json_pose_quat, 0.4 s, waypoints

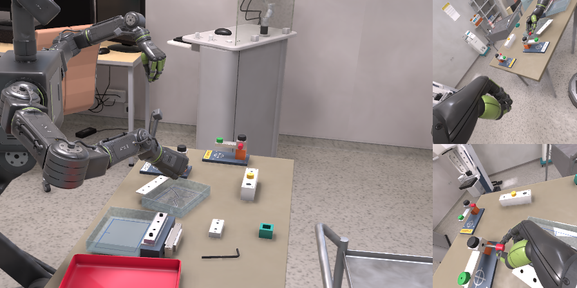R 465 -102 63, 6 81 -58, 93 -25 -26, 4, tips 20 34 124, 20 59 126, 6 45 62, -10 43 56, -22 42 50. L 386 385 202, 1 0 -100, -70 71 0, 0, tips 15 -42 124, 24 -50 125, 6 -50 125, -10 -41 60, -21 -40 55. Base. Camera 391 -1674 759, 11 92 -37, 99 -10 5
{"right": {"position": [0.465, -0.102, 0.063], "rotation": [0.364, -0.740, -0.491, -0.280], "gripper": 0.004, "thumb": [0.020, 0.034, 0.124], "index": [0.020, 0.059, 0.126], "middle": [0.006, 0.045, 0.062], "ring": [-0.010, 0.043, 0.056], "little": [-0.022, 0.042, 0.050]}, "left": {"position": [0.386, 0.385, 0.202], "rotation": [0.003, -0.378, 0.926, 0.000], "gripper": 0.000, "thumb": [0.015, -0.042, 0.124], "index": [0.024, -0.050, 0.125], "middle": [0.006, -0.050, 0.125], "ring": [-0.010, -0.041, 0.060], "little": [-0.021, -0.040, 0.055]}, "base": [0.000, 0.000, 0.000]}

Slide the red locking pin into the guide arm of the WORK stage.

{"right": {"position": [0.465, -0.100, 0.063], "rotation": [0.361, -0.742, -0.492, -0.278], "gripper": 0.000, "thumb": [0.022, 0.054, 0.116], "index": [0.020, 0.039, 0.117], "middle": [0.006, 0.046, 0.062], "ring": [-0.010, 0.043, 0.055]}, "left": {"thumb": [0.016, -0.045, 0.123], "index": [0.023, -0.048, 0.124], "middle": [0.006, -0.048, 0.124]}}
